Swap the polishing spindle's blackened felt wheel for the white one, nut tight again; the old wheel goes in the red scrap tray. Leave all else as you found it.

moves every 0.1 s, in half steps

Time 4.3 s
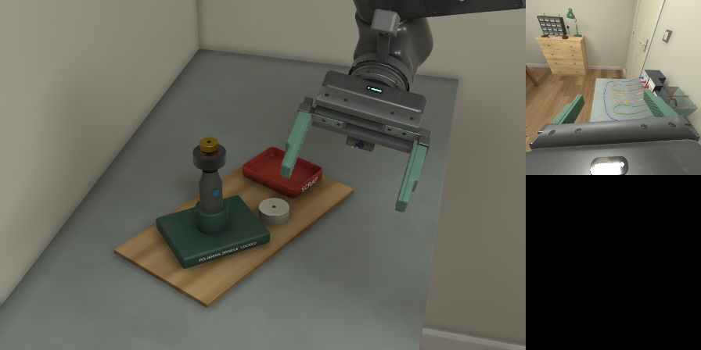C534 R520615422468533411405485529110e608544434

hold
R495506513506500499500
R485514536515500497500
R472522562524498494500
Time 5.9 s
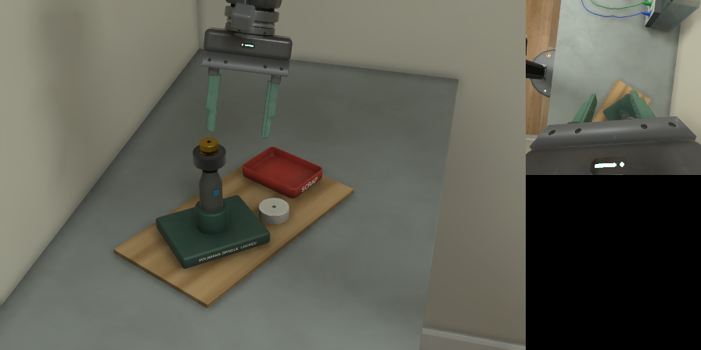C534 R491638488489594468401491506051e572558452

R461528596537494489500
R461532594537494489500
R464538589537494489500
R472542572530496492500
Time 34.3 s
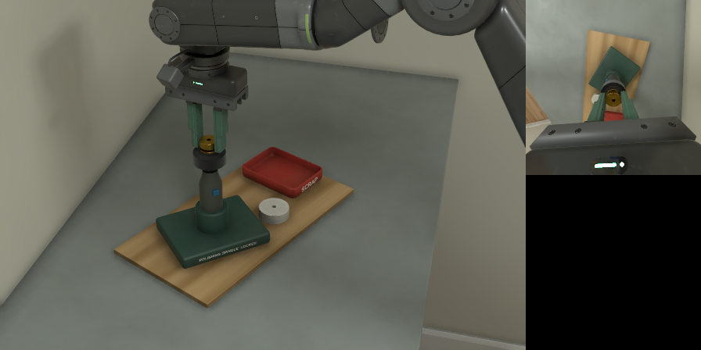C534 R481660514500600500405500532027e552574461

R500498498500378500500
R500498498500376500500
R500498498500376500500
R502498498500378500500
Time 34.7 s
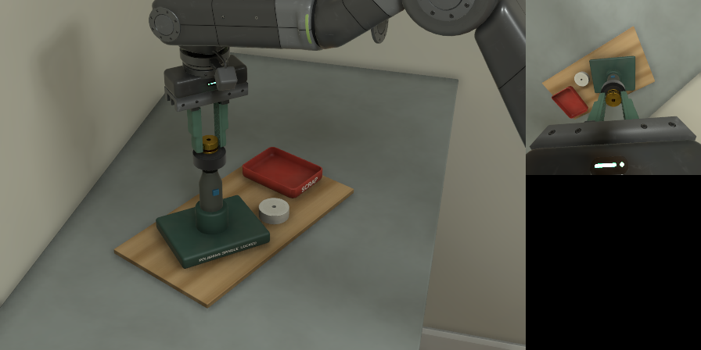C534 R481660514500600500416500445027e552574461

R502498498500378500500
R502498498500376500500
R502498498500376500500
R502498498500378500500
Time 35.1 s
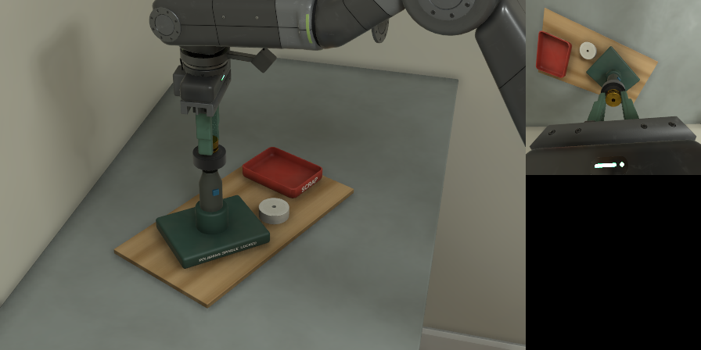C534 R481660514500600500491500400027e552574461

R502498498500378500500
R502498498500376500500
R502498498500376500500
R502498498500378500500
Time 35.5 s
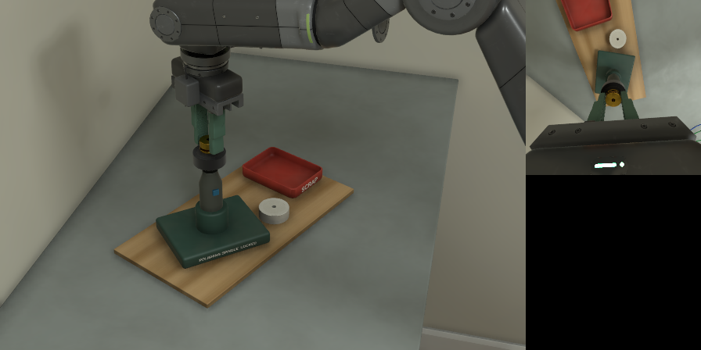C534 R481660514500600500572500431027e552574461

R502498498500378500500
R502498498500376500500
R502498498500376500500
R502498498500378500500
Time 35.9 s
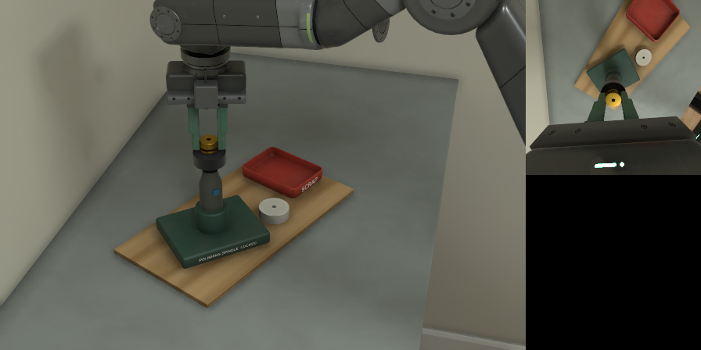C534 R481660514500600500599500514027e552574461

R502498498500378500500
R502498498500384500510
R502498498500424500508
R500498498500476500500
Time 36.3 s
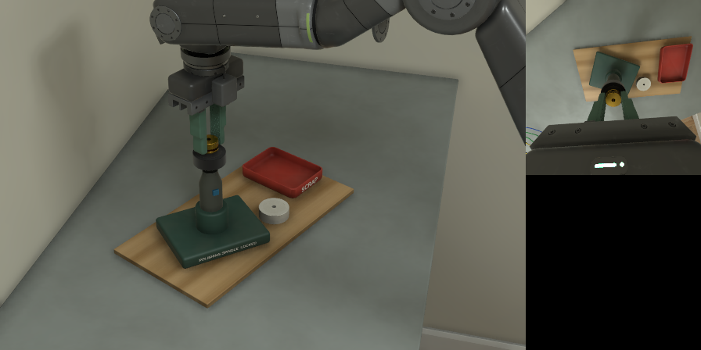C534 R481659514500600500562500578035e552574461

R500498498500542500500
R502498498500594500500
R502498498500618500500
R502498498500624500500
